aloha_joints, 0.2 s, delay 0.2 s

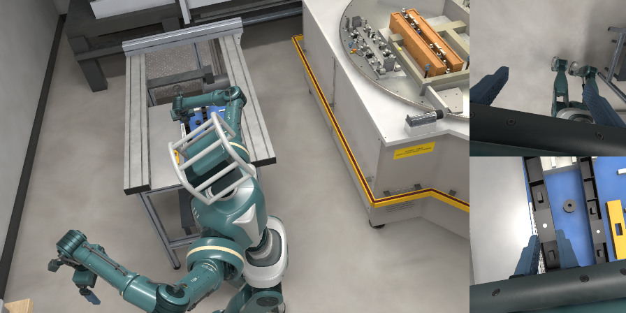R joints 47 98 -65 85 -113 62 73, 339 -720 126, 12 -48 -87, -96 -28 2, 25. L joints -10 133 35 97 136 -101 29, 366 316 447, 0 0 -100, 0 -100 0, 110. Torso joints 384. Base. Camera -219 858 1560, 15 -67 -73, -99 -7 -14
[-0.171, 2.329, 0.608, 1.691, 2.371, -1.757, 0.508, 1.00, 0.817, 1.711, -1.134, 1.489, -1.974, 1.077, 1.275, 0.23, 0.384, 0.000, 0.000, 0.000]

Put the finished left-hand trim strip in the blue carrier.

[-0.170, 2.329, 0.607, 1.692, 2.371, -1.757, 0.508, 1.00, 0.758, 1.690, -1.202, 1.509, -2.028, 1.008, 1.440, 0.14, 0.384, 0.000, 0.000, 0.000]
